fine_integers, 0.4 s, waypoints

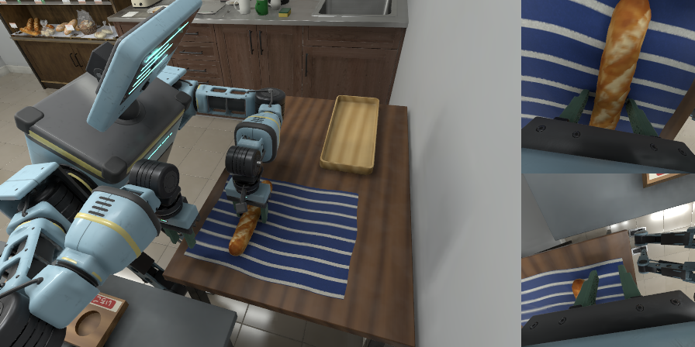R 336 -179 102, 0 1 -100, -100 0 0, 36. L 437 -1 18, -1 1 -100, -100 1 1, 67. Base. Camera 699 -502 705, -29 67 -68, 94 33 -8
33582,-17903,10248,-22132,22199,20,3601,43702,-90,1791,-22071,22353,138,6701,0,0,0

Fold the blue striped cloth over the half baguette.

33142,-15349,9063,-22208,22120,6,3600,42718,576,5829,-22101,22329,89,6201,-61,37,1
